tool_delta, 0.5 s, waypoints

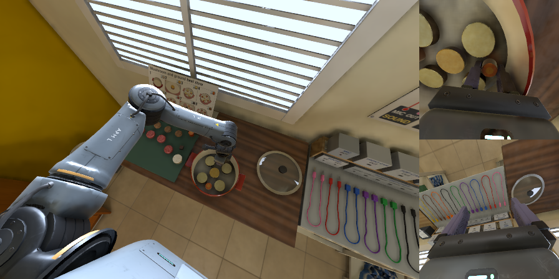R 552 361 -75, 0 100 0, -88 0 48, 94. L 62 747 237, 0 100 0, 42 0 91, 37. Base. Head 29 64. Camera 1557, 0 90 44, 100 0 0

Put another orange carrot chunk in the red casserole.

R500500500 L506499417500500500500 B500500500
